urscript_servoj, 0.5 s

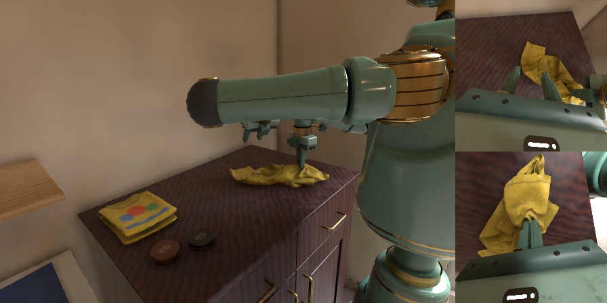R joints 45 21 -54 103 101 -140 41, 412 -100 77, 1 0 -100, -96 29 -1, 3. L joints 90 38 -97 119 66 -74 -91, 500 76 214, 60 -28 -75, -42 -91 1, 44. Torso joints 441. Base. Camera -78 726 487, 69 -63 -35, -69 -72 -6
servoj([0.7788, 0.3602, -0.9404, 1.7957, 1.7600, -2.4497, 0.7129]) # right
rq_move(249) # right
servoj([1.5724, 0.6706, -1.6908, 2.0788, 1.1530, -1.2960, -1.5907]) # left
rq_move(153) # left
set_torso([0.441])
set_base([0.000, 0.000, 0.0000])

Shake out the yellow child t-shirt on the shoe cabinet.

servoj([0.8031, 0.4091, -0.9688, 1.8267, 1.7995, -2.4206, 0.7266]) # right
rq_move(244) # right
servoj([1.5731, 0.6690, -1.6909, 2.0788, 1.1538, -1.2982, -1.5888]) # left
set_base([0.000, 0.000, -0.0001])
